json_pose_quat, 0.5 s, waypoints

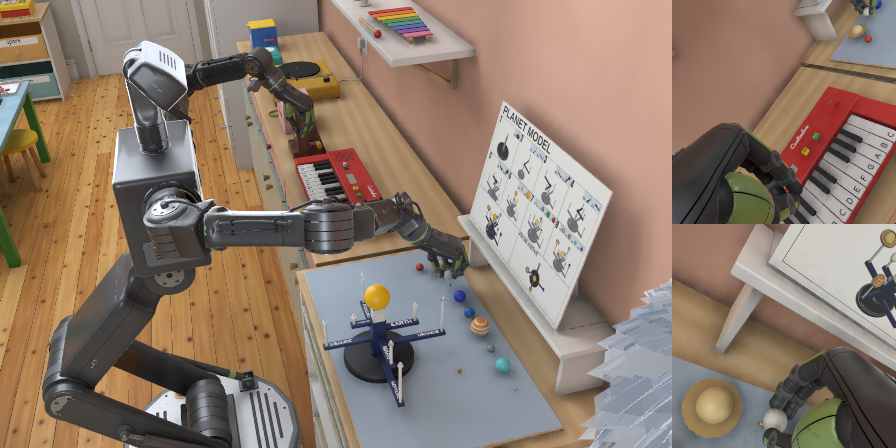R 638 -187 834, 10 0 -99, 96 -26 10, 15, tips 16 31 124, 23 62 125, 6 61 125, -10 41 57, -21 40 52. L 391 313 1014, 0 0 -100, -91 42 0, 0, tips 15 -43 124, 24 -51 125, 5 -51 125, -10 -41 61, -22 -40 55. Base. Camera 134 -1364 1802, 17 82 -54, 97 -23 -5
{"right": {"position": [0.638, -0.187, 0.834], "rotation": [0.032, 0.792, 0.608, 0.041], "gripper": 0.015, "thumb": [0.016, 0.031, 0.124], "index": [0.023, 0.062, 0.125], "middle": [0.006, 0.061, 0.125], "ring": [-0.010, 0.041, 0.057], "little": [-0.021, 0.040, 0.052]}, "left": {"position": [0.391, 0.313, 1.014], "rotation": [0.000, -0.539, 0.843, 0.000], "gripper": 0.000, "thumb": [0.015, -0.043, 0.124], "index": [0.024, -0.051, 0.125], "middle": [0.005, -0.051, 0.125], "ring": [-0.010, -0.041, 0.061], "little": [-0.022, -0.040, 0.055]}, "base": [0.000, 0.000, 0.000]}

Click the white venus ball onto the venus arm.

{"right": {"position": [0.627, -0.193, 0.913], "rotation": [0.029, 0.735, 0.676, 0.043], "gripper": 0.000, "thumb": [0.017, 0.043, 0.121], "index": [0.022, 0.056, 0.123], "middle": [0.006, 0.054, 0.123], "ring": [-0.010, 0.043, 0.056], "little": [-0.021, 0.041, 0.051]}, "left": {"rotation": [0.001, -0.539, 0.843, 0.000], "thumb": [0.015, -0.045, 0.123], "index": [0.024, -0.049, 0.125], "middle": [0.006, -0.049, 0.124], "little": [-0.021, -0.040, 0.054]}}
